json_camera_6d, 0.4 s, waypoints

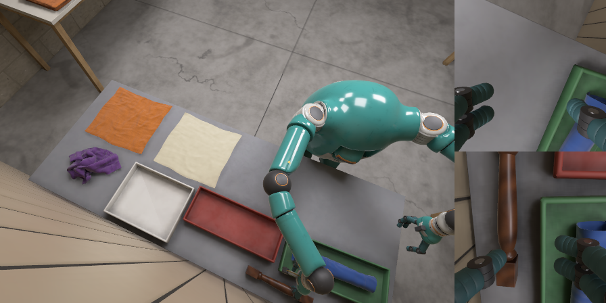R 255 476 880, -4 47 88, 33 -83 46, 44, tips 0 -31 145, 12 30 146, -12 30 146. L 683 323 901, -3 51 86, -8 86 -51, 67, tips 0 43 145, 12 -41 147, -12 -42 146. Base. Camera 1116, 2 -42 -91
{"right": {"position": [0.255, 0.476, 0.880], "rotation": [-0.943, -0.310, 0.119, 0.329, -0.827, 0.456], "gripper": 0.044, "thumb": [0.000, -0.031, 0.145], "index": [0.012, 0.030, 0.146], "middle": [-0.012, 0.030, 0.146]}, "left": {"position": [0.683, 0.323, 0.901], "rotation": [0.996, 0.088, -0.012, -0.082, 0.856, -0.510], "gripper": 0.067, "thumb": [0.000, 0.043, 0.145], "index": [0.012, -0.041, 0.147], "middle": [-0.012, -0.042, 0.146]}, "base": [0.000, 0.000, 0.000]}

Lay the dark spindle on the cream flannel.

{"right": {"position": [0.211, 0.514, 0.901], "rotation": [-0.912, -0.379, 0.155, 0.407, -0.800, 0.440], "gripper": 0.043, "thumb": [0.000, -0.030, 0.145], "index": [0.012, 0.029, 0.146], "middle": [-0.012, 0.030, 0.146]}, "left": {"position": [0.683, 0.323, 0.901], "rotation": [0.996, 0.088, -0.012, -0.082, 0.857, -0.509], "gripper": 0.067, "thumb": [0.000, 0.043, 0.145], "index": [0.012, -0.042, 0.147], "middle": [-0.012, -0.042, 0.146]}, "base": [0.000, 0.000, 0.000]}
